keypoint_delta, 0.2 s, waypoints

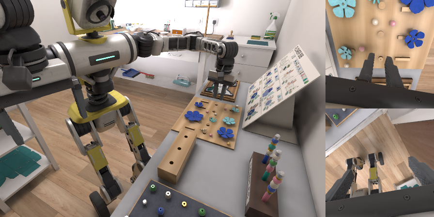R -227 220 272, 0 100 0, -73 0 -68, 110. L 256 386 679, 0 100 0, -79 0 62, 22. Base. Camera 457, 0 56 83, 100 0 0

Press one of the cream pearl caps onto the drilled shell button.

R500500500 L488503459500500500500500499
